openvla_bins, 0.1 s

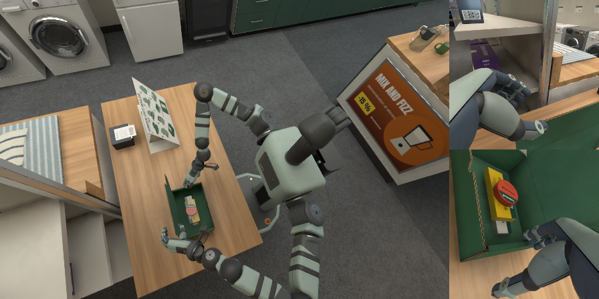R -167 171 1124, -13 39 91, -54 74 -40, 72, tips 13 -4 105, 18 81 107, 4 81 104, -11 83 102. L -196 298 783, -38 -39 84, 92 -22 31, 40, tips 13 -13 105, 18 -66 105, 4 -65 105, -11 -66 102. Base. Camera 1197, 9 -41 -91

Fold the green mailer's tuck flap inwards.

128 128 128 128 128 128 236 128 128 128 128 128 128 128 129 129 128 128 128 127 129 137 127 127 129 98 128 126 128 128 129 128 128 129 128 128 129 128 128 128 128
